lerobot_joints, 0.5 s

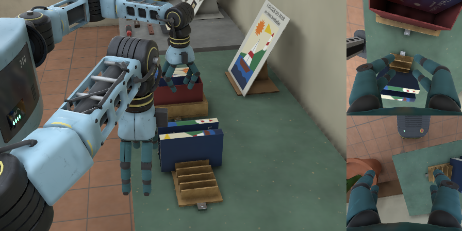R joints 103 44 -85 116 105 -98 -16, 392 -125 283, 0 0 -100, 0 100 0, 112, tips 19 -66 131, 19 66 131, -19 66 131, -19 -66 131. L joints 87 78 -86 104 -91 91 50, 442 387 180, 0 0 -100, 92 39 0, 36, tips 19 26 131, 19 -26 131, -19 -27 131, -19 26 131. Torso joints 771. Base. Camera 496 -691 764, -6 84 -55, 100 6 -2
{"right_j1.pos": 103.4, "right_j2.pos": 43.9, "right_j3.pos": -85.2, "right_j4.pos": 116.2, "right_j5.pos": 105.0, "right_j6.pos": -98.3, "right_j7.pos": -16.2, "right_grip.pos": 100, "right_thumb_x.pos": 18.6, "right_thumb_y.pos": -65.8, "right_thumb_z.pos": 131.2, "right_index_x.pos": 18.6, "right_index_y.pos": 65.7, "right_index_z.pos": 131.2, "right_middle_x.pos": -18.6, "right_middle_y.pos": 65.7, "right_middle_z.pos": 131.2, "right_ring_x.pos": -18.6, "right_ring_y.pos": -65.7, "right_ring_z.pos": 131.2, "left_j1.pos": 87.0, "left_j2.pos": 77.6, "left_j3.pos": -86.5, "left_j4.pos": 104.5, "left_j5.pos": -90.7, "left_j6.pos": 90.6, "left_j7.pos": 50.1, "left_grip.pos": 33, "left_thumb_x.pos": 18.6, "left_thumb_y.pos": 26.2, "left_thumb_z.pos": 131.1, "left_index_x.pos": 18.6, "left_index_y.pos": -26.4, "left_index_z.pos": 130.8, "left_middle_x.pos": -18.6, "left_middle_y.pos": -26.9, "left_middle_z.pos": 131.1, "left_ring_x.pos": -18.6, "left_ring_y.pos": 26.4, "left_ring_z.pos": 130.9, "t1.pos": 771.2, "forward.pos": 0.0, "left.pos": 0.0, "turn_left.pos": 0.0}

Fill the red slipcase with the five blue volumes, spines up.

{"right_j1.pos": 103.3, "right_j2.pos": 44.0, "right_j3.pos": -85.2, "right_j4.pos": 116.3, "right_j5.pos": 105.0, "right_j6.pos": -98.2, "right_j7.pos": -16.2, "right_grip.pos": 100, "right_thumb_x.pos": 18.6, "right_thumb_y.pos": -65.8, "right_thumb_z.pos": 131.2, "right_index_x.pos": 18.6, "right_index_y.pos": 65.7, "right_index_z.pos": 131.2, "right_middle_x.pos": -18.6, "right_middle_y.pos": 65.7, "right_middle_z.pos": 131.2, "right_ring_x.pos": -18.6, "right_ring_y.pos": -65.7, "right_ring_z.pos": 131.2, "left_j1.pos": 89.8, "left_j2.pos": 58.5, "left_j3.pos": -89.7, "left_j4.pos": 105.0, "left_j5.pos": -90.1, "left_j6.pos": 89.9, "left_j7.pos": 0.2, "left_grip.pos": 33, "left_thumb_x.pos": 18.6, "left_thumb_y.pos": 26.9, "left_thumb_z.pos": 130.7, "left_index_x.pos": 18.6, "left_index_y.pos": -27.1, "left_index_z.pos": 130.9, "left_middle_x.pos": -18.6, "left_middle_y.pos": -27.6, "left_middle_z.pos": 131.1, "left_ring_x.pos": -18.6, "left_ring_y.pos": 27.3, "left_ring_z.pos": 130.8, "t1.pos": 771.4, "forward.pos": 0.1, "left.pos": -0.1, "turn_left.pos": 0.0}
